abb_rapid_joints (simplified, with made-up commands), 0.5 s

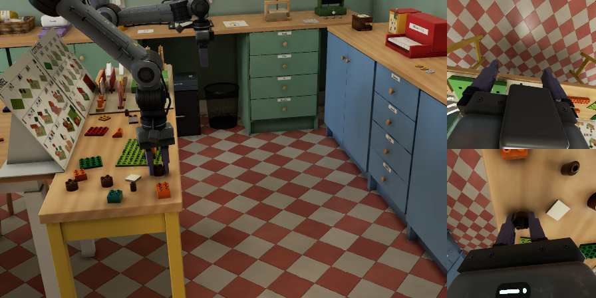R joints 25 67 -66 72 -47 -9 -16, 326 -549 778, 0 0 -100, -98 -22 0, 30. L joints 12 -2 -10 88 3 -100 8, 495 171 894, 0 0 -100, 0 -100 0, 94. Torso joints 554. Base. Camera 416 -1845 1389, 6 91 -40, 100 -9 -4
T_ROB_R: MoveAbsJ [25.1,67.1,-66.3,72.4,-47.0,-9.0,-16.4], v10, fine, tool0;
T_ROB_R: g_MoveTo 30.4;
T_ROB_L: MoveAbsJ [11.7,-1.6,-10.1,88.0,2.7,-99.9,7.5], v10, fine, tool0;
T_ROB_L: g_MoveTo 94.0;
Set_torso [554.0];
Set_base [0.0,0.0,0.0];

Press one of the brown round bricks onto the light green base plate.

T_ROB_R: MoveAbsJ [24.9,72.4,-64.5,81.6,-49.9,-10.4,-11.1], v80, fine, tool0;
T_ROB_R: g_MoveTo 21.7;
